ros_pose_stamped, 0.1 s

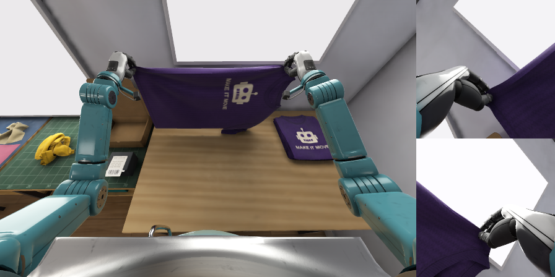R 685 -320 423, 82 1 -57, 57 1 82, 0, tips 18 46 121, 22 60 126, 4 59 126. L 678 301 423, 82 1 -57, -57 -1 -82, 0, tips 17 -44 121, 21 -59 125, 4 -57 125. Base. Head 0 52. Camera 115 0 689, 62 0 -79, 0 -100 0
right_pose: {position: {x: 0.6848, y: -0.3203, z: 0.4229}, orientation: {x: 0.623, y: 0.631, z: 0.329, w: 0.325}}
right_gripper: {position: 0.0000}
right_thumb: {thumb_x: 0.0181, thumb_y: 0.0456, thumb_z: 0.1214}
right_index: {index_x: 0.0218, index_y: 0.0603, index_z: 0.1259}
right_middle: {middle_x: 0.0044, middle_y: 0.0588, middle_z: 0.1257}
left_pose: {position: {x: 0.6784, y: 0.3012, z: 0.4226}, orientation: {x: -0.631, y: 0.623, z: -0.325, w: 0.330}}
left_gripper: {position: 0.0000}
left_thumb: {thumb_x: 0.0171, thumb_y: -0.0441, thumb_z: 0.1213}
left_index: {index_x: 0.0209, index_y: -0.0588, index_z: 0.1253}
left_middle: {middle_x: 0.0044, middle_y: -0.0566, middle_z: 0.1246}
base: {forward: 0.0000, left: 0.0000, turn_left: 0.000}
head: {pan: 0.000, tilt: 0.908}

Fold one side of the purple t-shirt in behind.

right_pose: {position: {x: 0.6659, y: -0.3207, z: 0.3994}, orientation: {x: 0.625, y: 0.634, z: 0.324, w: 0.320}}
right_thumb: {thumb_x: 0.0206, thumb_y: 0.0743, thumb_z: 0.1040}
right_index: {index_x: 0.0191, index_y: 0.0327, index_z: 0.1124}
right_middle: {middle_x: 0.0052, middle_y: 0.0443, middle_z: 0.1181}
left_pose: {position: {x: 0.6596, y: 0.3012, z: 0.3987}, orientation: {x: -0.633, y: 0.626, z: -0.320, w: 0.324}}
left_thumb: {thumb_x: 0.0204, thumb_y: -0.0733, thumb_z: 0.1043}
left_index: {index_x: 0.0195, index_y: -0.0322, index_z: 0.1119}
left_middle: {middle_x: 0.0047, middle_y: -0.0448, middle_z: 0.1182}
base: {forward: 0.0000, left: -0.0001, turn_left: 0.000}
